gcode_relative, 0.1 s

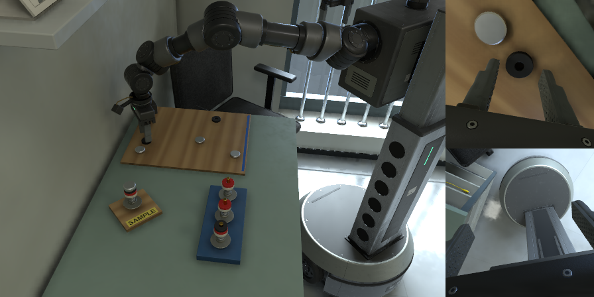R 312 55 1075, 0 0 -100, 0 -100 0, 110. L 358 805 822, 0 0 -100, 100 -8 0, 45. Base. Camera -642 1152 1616, 64 -42 -64, -53 -85 2

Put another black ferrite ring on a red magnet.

T2 G91 G1 X0.2 Y0.4 Z-5.1
